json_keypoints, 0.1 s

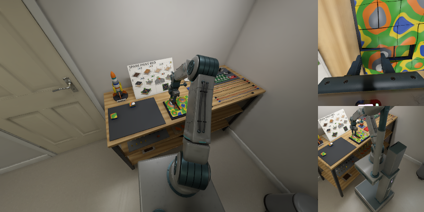R 621 -110 54, 1 1 -100, -99 -14 -1, 44. Base. Camera 0 135 715, 64 -13 -75, -19 -98 0
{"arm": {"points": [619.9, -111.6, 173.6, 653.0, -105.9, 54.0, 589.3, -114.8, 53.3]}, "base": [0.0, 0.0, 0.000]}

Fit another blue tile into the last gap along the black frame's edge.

{"arm": {"points": [619.9, -111.6, 168.5, 648.1, -106.6, 48.9, 594.3, -114.1, 48.2]}}
